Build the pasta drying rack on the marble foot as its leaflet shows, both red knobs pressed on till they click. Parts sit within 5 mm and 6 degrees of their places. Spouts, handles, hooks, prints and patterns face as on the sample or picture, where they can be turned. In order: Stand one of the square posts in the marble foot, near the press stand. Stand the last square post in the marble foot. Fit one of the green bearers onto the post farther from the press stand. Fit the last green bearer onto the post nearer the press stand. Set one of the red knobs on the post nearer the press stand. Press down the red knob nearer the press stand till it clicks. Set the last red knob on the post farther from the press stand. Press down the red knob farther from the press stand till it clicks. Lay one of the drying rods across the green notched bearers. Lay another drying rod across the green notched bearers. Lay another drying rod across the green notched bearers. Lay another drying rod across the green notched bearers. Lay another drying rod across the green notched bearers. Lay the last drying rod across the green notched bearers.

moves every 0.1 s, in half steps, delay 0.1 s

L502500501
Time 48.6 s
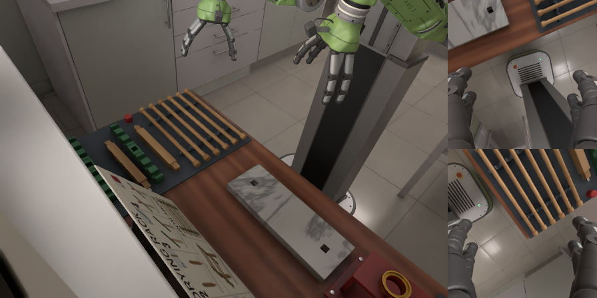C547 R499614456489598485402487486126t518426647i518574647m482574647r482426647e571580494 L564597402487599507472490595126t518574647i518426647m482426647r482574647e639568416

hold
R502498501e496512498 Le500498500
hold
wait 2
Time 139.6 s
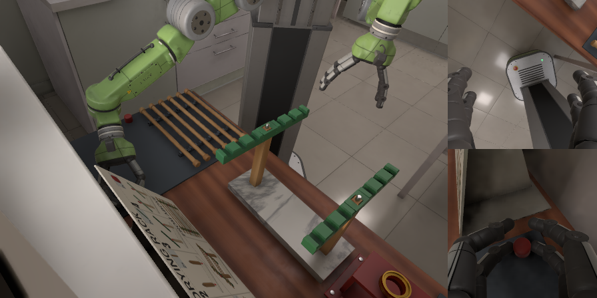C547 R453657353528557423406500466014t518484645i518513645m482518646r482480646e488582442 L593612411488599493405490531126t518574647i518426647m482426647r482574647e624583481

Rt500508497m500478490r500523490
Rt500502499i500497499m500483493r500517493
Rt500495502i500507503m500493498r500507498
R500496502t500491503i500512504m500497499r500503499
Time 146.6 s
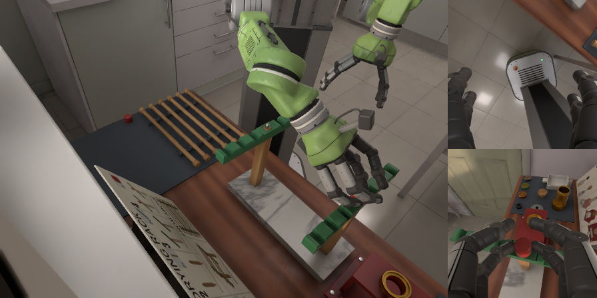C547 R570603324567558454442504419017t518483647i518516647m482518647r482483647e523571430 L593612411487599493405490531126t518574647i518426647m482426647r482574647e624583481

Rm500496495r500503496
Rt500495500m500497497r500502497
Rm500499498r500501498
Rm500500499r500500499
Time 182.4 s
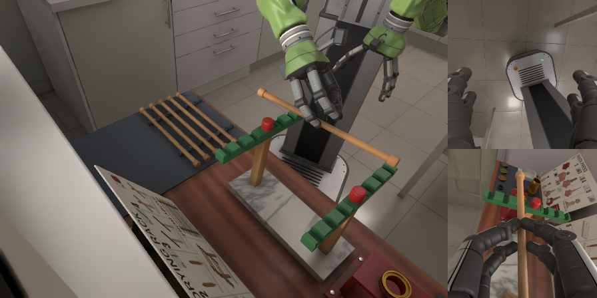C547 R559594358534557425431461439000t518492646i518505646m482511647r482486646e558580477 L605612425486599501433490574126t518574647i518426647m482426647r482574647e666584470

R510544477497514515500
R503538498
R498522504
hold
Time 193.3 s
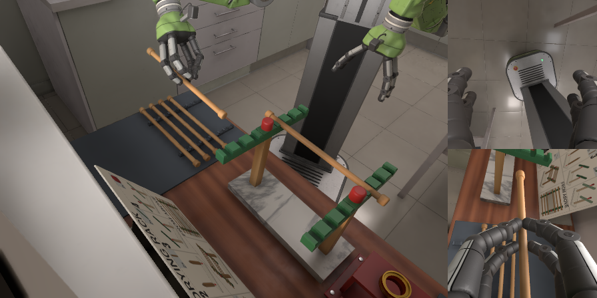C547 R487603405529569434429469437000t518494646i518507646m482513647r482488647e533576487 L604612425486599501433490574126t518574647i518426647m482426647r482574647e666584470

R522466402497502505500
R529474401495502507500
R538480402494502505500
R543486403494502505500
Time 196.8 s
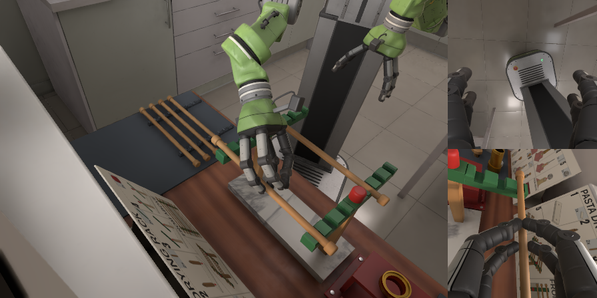C547 R531608331521558421429454447000t518494646i518507646m482513647r482488647e546574452 L604612425486599501433490574126t518574647i518426647m482426647r482574647e666584470

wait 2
Rt500500499i500498499m500494498r500506498
Rt500495500i500504500m500499498r500501499
Rt500490501i500510501m500504499r500495500
Rt500489501i500511501m500506499r500493499
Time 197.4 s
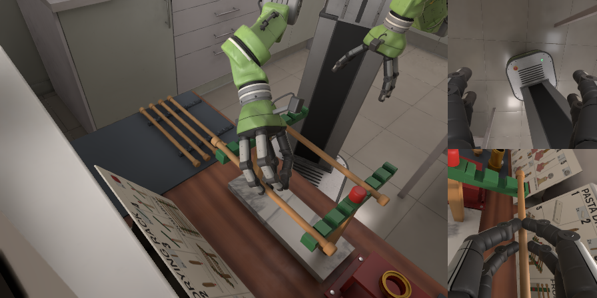C547 R531608331521558421429454447000t518492645i518507645m482513647r482488647e546574452 L604612425486599501433490574126t518574647i518426647m482426647r482574647e666584470

Rr500493500
Rr500496500
Ri500502500
hold
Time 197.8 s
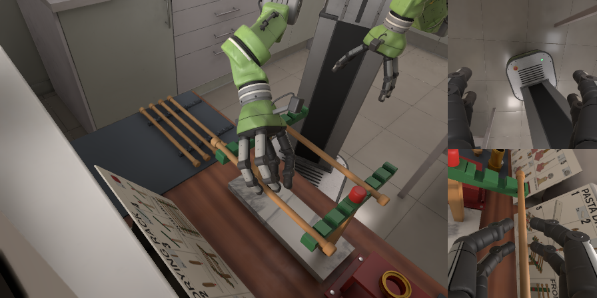C547 R531608331521558421429454447021t518481646i518518646m482519646r482481647e546574452 L604612425486599501433490574126t518574647i518426647m482426647r482574647e666584470

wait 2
R504492505
R509482508
R508468519
R500456536
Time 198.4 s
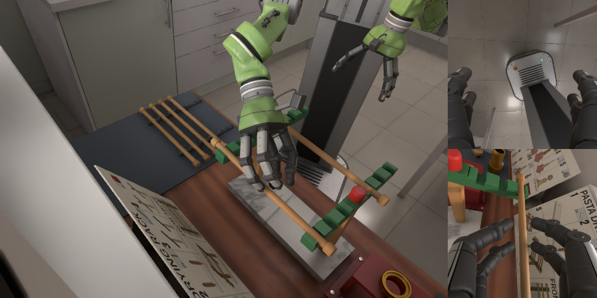C547 R532606331521558421429454447022t518481647i518519646m482519646r482481647e547574453 L604612425486599501433490574126t518574647i518426647m482426647r482574647e666584470

R482454555
R460464572502500499500
R443476586502498496500
R440486593503498495500
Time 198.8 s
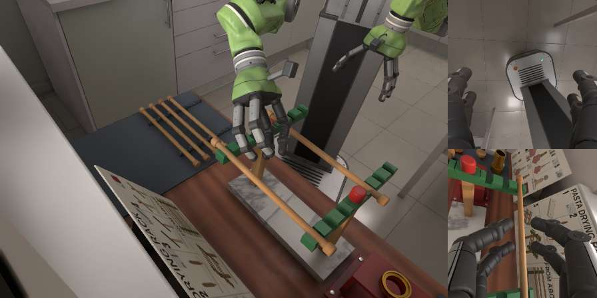C547 R527597344521558421429454447022t518481647i518519646m482519646r482481647e546576460 L605612425486599501433490574126t518574647i518426647m482426647r482574647e666584470

R443494596503498495500
R446502596502496496500
R448506599503496498500
R452512598505498496500
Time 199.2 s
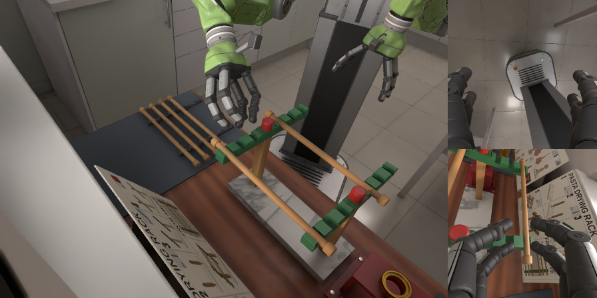C547 R515597363524559423428457445022t518481647i518519646m482519646r482481647e543579472 L604612425486599501433490574126t518574647i518426647m482426647r482574647e666584470

R455516599505498496500
R458522599503496495500
R459528600503496495500
R462534601
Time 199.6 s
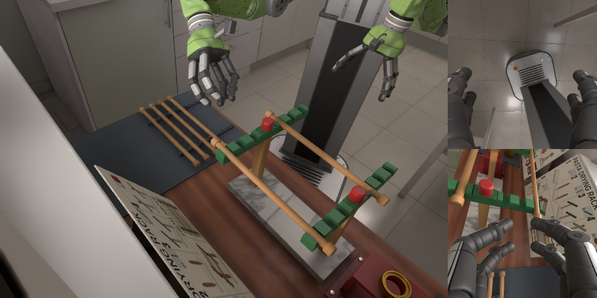C547 R505601384527560424428460443022t518481647i518519646m482519646r482481647e542581483 L604612425486599501433490574126t518574647i518426647m482426647r482574647e666584470

R467538597503498498500
R468542596505496496500
R472550593503496495500
R475558591503498495500
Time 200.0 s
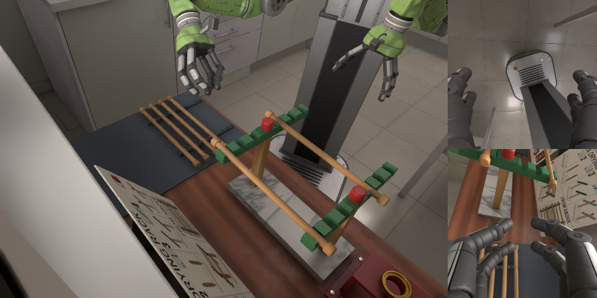C547 R498609405529561426428463441022t518481647i518519646m482519646r482481647e543584492 L604612425486599501433490574126t518574647i518426647m482426647r482574647e666584470

R478566586505498496500
R480570582503498498500
R486580572503498498500
R488586560505498496500
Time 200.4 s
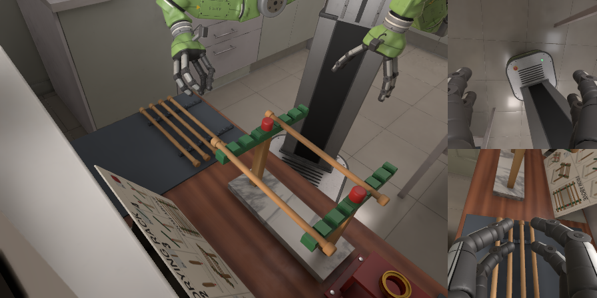C547 R493624422532561428428467440022t518481647i518519646m482519646r482481647e544587498 L604612425486599501433490574126t518574647i518426647m482426647r482574647e666584470

R493586546503498498500
R498582530502498499500
R498566514
R501548507
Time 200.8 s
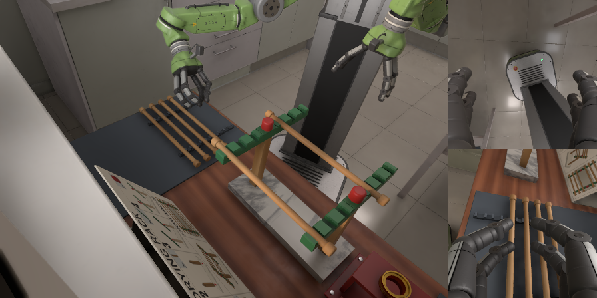C547 R492640430534562429428469438022t518481646i518519646m482519646r482481647e543592500 L604612425486599501433490574126t518574647i518426647m482426647r482574647e666584470

R501526502
R503510500
hold
hold
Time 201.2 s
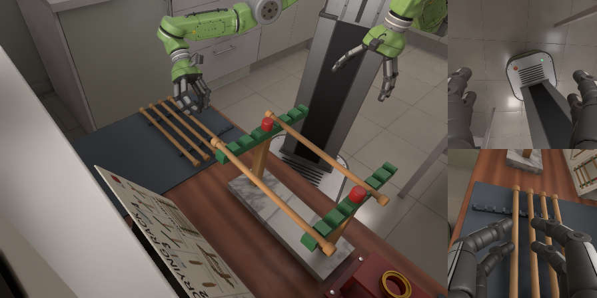C547 R492647431534562429428469438022t518481646i518519646m482519646r482481647e542594500 L604612425486599501433490574126t518574647i518426647m482426647r482574647e666584470

R501498502
R501504502
R502516503
R504526502502502499500
R504534502
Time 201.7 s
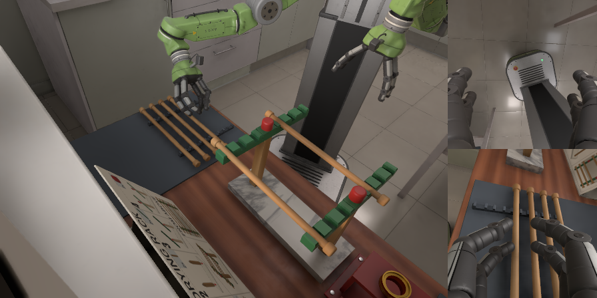C547 R492648431534562429428469438022t518481647i518519646m482519646r482481647e542594500 L604612425486599501433490574126t518574647i518426647m482426647r482574647e666584470

R504534502
R502526503
R501516502
R503508500
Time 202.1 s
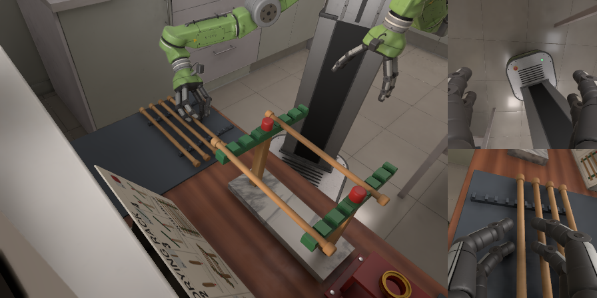C547 R492655431534562430427470438022t518481647i518519646m482519646r482481647e541596500 L604612425486599501433490574126t518574647i518426647m482426647r482574647e666584470

hold
hold
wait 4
Rt500505500i500495500m500496500r500504500
R502500499
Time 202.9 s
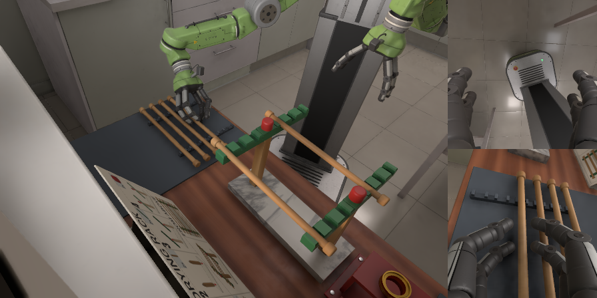C547 R492656431534562430427470438022t518481647i518519646m482519646r482481646e541596500 L604612425486599501433490574126t518574647i518426647m482426647r482574647e666584470

Rt500505500i500495500m500496500r500505500
Rt500505500i500495500m500496500r500505500
Rt500505500i500495500m500496500r500504500
Rt500505500i500495500m500496500r500505500
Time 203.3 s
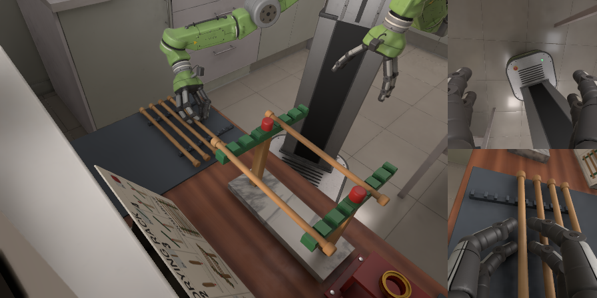C547 R492657431534562430427470438010t518487647i518513647m482515646r482486646e541596500 L604612425486599501433490574126t518574647i518426647m482426647r482574647e666584470

Rt500505500i500495500m500501500r500501500
Rt500505500i500495500m500501500r500500499
Rt500501500i500499500m500498499r500503499
Rt500503498i500495497m500492497r500508497
